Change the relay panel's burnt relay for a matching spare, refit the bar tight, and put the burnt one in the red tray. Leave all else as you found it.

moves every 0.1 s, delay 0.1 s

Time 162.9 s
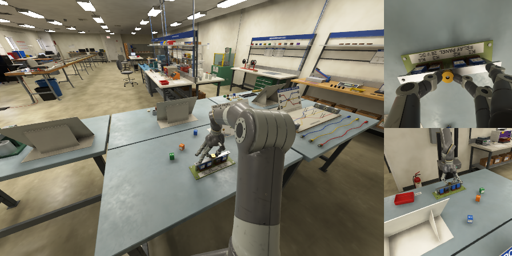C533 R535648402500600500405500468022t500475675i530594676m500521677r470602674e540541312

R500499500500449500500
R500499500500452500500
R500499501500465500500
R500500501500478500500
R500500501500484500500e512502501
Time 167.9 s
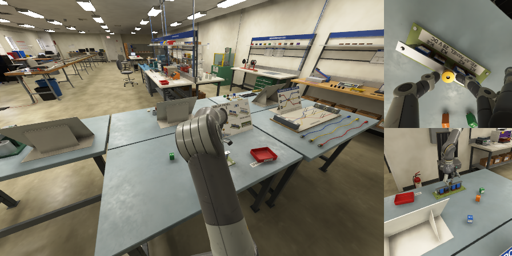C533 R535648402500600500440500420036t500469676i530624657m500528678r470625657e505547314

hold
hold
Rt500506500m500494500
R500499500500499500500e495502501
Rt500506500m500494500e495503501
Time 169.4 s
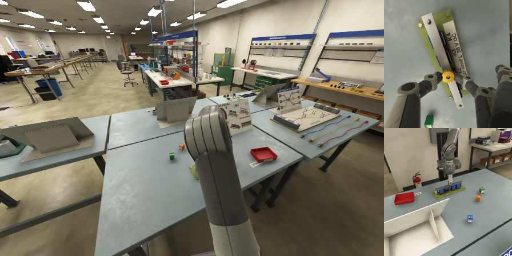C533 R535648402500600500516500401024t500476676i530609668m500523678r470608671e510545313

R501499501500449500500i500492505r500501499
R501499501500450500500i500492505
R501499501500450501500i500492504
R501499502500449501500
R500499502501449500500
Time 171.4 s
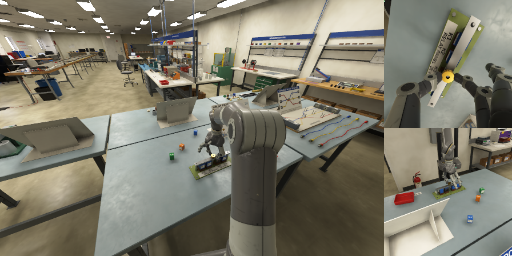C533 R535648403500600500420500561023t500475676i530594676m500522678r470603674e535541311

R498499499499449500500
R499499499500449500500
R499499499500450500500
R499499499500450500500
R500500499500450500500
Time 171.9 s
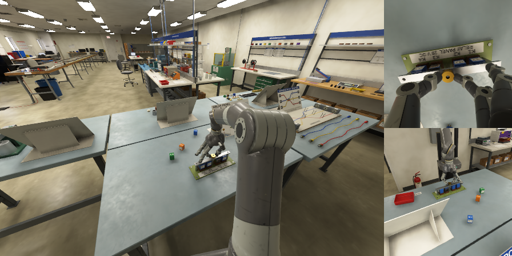C533 R535648403500600500405500469023t500475676i530594676m500522678r470603674e540541311

R500499499500449500500
R500499500500452500500
R500500500500465500500
R501499500500478500500
R501500500500485500500e511502501
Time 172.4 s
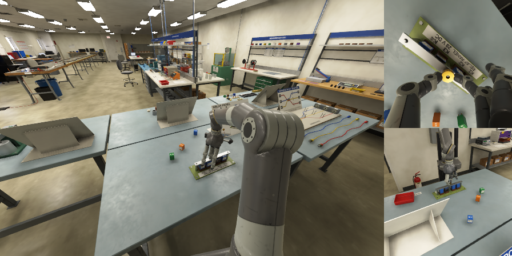C533 R535648402500600500458500409023t500475676i530594676m500522678r470603674e545541311

R501500500500489500500e517503502
hold
hold
hold
Rt500507498m500488496r500503498
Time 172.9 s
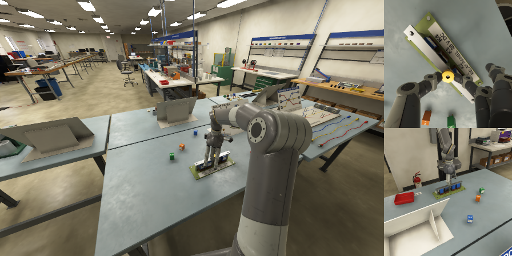C533 R535648402500600500470500405023t500476675i530594676m500522678r470603674e550542312

R501499500500502500500t500501500m500499500r500501500
R501499500500507500500t500499500m500501500
R501500500500514500500t500497500m500502500
R501500500500529499500t500496500m500503500r500501500
R500500500500544499500t500496500m500503500
R499500500500550500500i500506497m500503500r500503498
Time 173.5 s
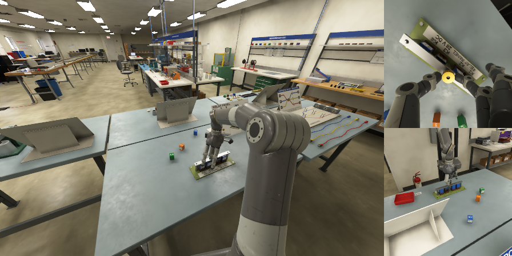C533 R535648402500600500448500415030t500473676i530594676m500526678r470604673e548542312

R499500500500551500500i500518491r500509494
R500500500500551500500i500520489r500516489
R500499500500551500500i500519488r500513491
R500499499500551500500i500513490r500507495
R500500500500551500500i500509492r500505496
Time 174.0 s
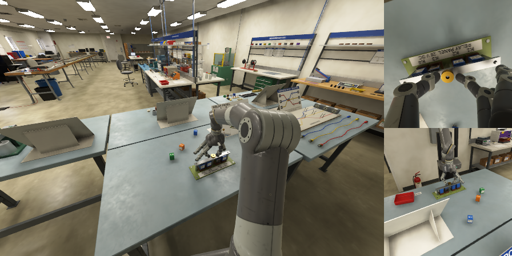C533 R535648403500600500400500496035t500470676i530614666m500528679r470615666e543541312

R500501500500551500500i500505496r500505495
R500500500500551500500i500503497
R500500499500551500500r500505496
R500500500500551500500i500505496r500503497
R500500500500551500500i500505496
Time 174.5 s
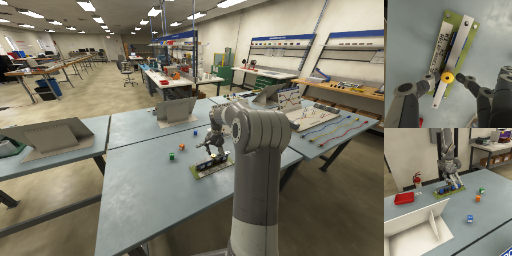C533 R535648402500600500442500581035t500470676i530619662m500528679r470617663e538541311

R500499500500551500500r500505496
R500499500500551500500i500504497r500510491
R500500500500551500500r500510492
R500501500500551500500r500505496
R500500500500551500500
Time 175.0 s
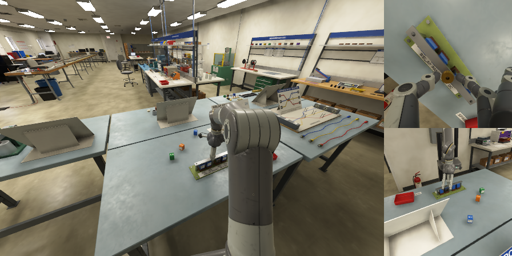C533 R535648402500600500535500593035t500470676i530624657m500528679r470623658e533541311

R500500500500551500500
R500500500500551500500
R500500500500551499500
R500500500500551500500
R500500500500551500500
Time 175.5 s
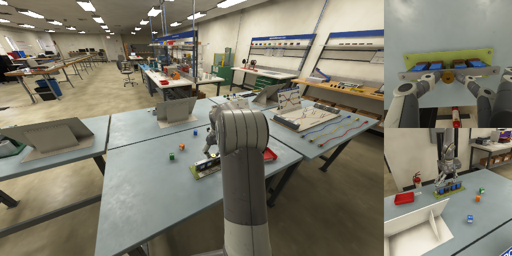C533 R535648403500600500598500522035t500470676i530624658m500529679r470625657e527541312

R500500500500551500500
R499500500500551500500e493501500
R500500499500550500500
R500500500500551500500
R500500500500551499500
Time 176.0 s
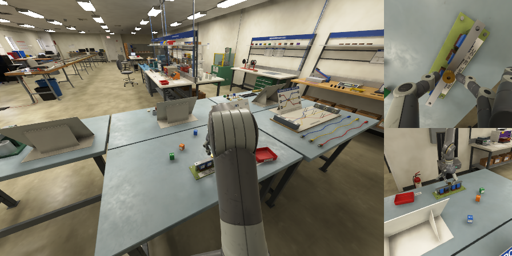C533 R535648402500600500572500431035t500470676i530624658m500529679r470625657e522542312

R500500500500551499500
R500500500500551500500
R500500500500551500500
R500500500500549500500
R500500500500537500500e484505502
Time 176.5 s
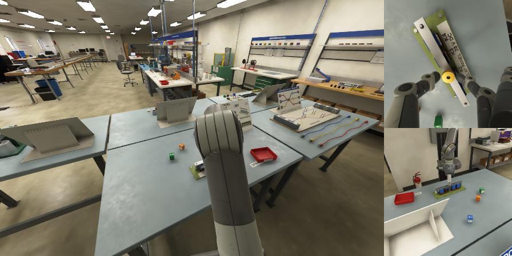C533 R535648402500600500482500402035t500470676i530624658m500529679r470625657e515544312

R501500499500525500500e477509503
R500500500500516500500e473512504
R499500500500508500500
hold
hold
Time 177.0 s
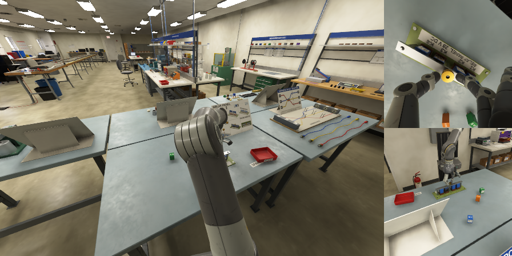C533 R535648402500600500440500420035t500470676i530624658m500529679r470625657e505548313

hold
R499500500500499499500t500505500m500494500e496502501
Re493503502
R500500500500499500500t500505500m500494500
R500500500500498500500t500505500m500494500e495504502
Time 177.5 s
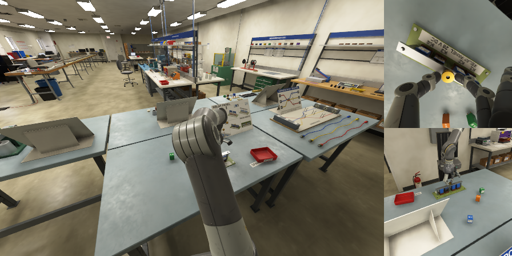C533 R535648402500600500440500420029t500473676i530624658m500525679r470625657e503548314

R500500500500498500500t500501500m500498500e493505502
R500500500500497500500t500505498i500499500m500491496r500498502e493504502
R500500500500490500500t500510496i500496503m500483493r500494505e495503502
R500500500500481500500t500514495i500492506m500478491r500493506
R500499500500468500500i500493506m500479492r500493506
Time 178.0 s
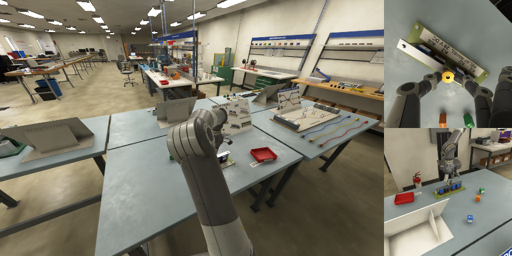C533 R535648402500600500448500415023t500475676i530620662m500522678r470623659e500550314

R501499500500456500500i500495504r500492506
R501499501500450500500i500497502r500492506
R500499501500449500500r500492506
R500499501500449500500i500498501r500492505
R500499501500449500500i500498501r500494504
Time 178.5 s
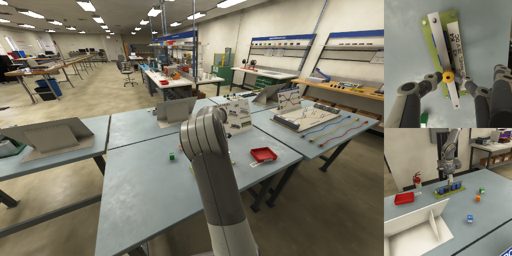C533 R535648402500600500525500403022t500476675i530609669m500522678r470611668e509546313

R500499501500449501500i500496502r500497502
R500499501500450501500i500495503r500497502
R500499501501450500500i500495503r500498501
R500499501501449500500i500495503r500499500
R500499502500449500500
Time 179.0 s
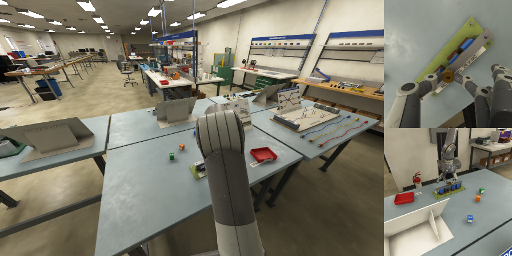C533 R535648402500600500594500467022t500476675i530604672m500522678r470604672e517543312

R500499502500450501500i500498501r500498501
R499499502500450501500r500495502
R499499502500449500500
R499499502500449500500i500499500r500496502
R499499501500449501500r500495502
